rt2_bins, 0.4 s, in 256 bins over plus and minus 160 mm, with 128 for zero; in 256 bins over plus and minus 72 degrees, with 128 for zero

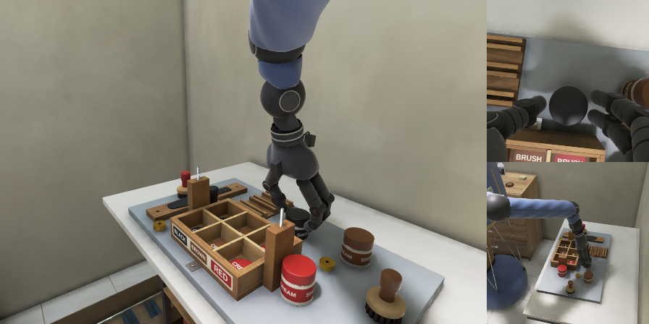R 870 -212 86, 29 3 -96, 11 -99 0, 59, tips 0 -42 177, 15 40 178, -15 40 178. Base. Camera 445 -565 376, 58 75 -31, 80 -60 3

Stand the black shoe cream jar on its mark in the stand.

0 128 128 128 128 128 128 172 128 132 128 128 125 128 128 125 128 128 128 128
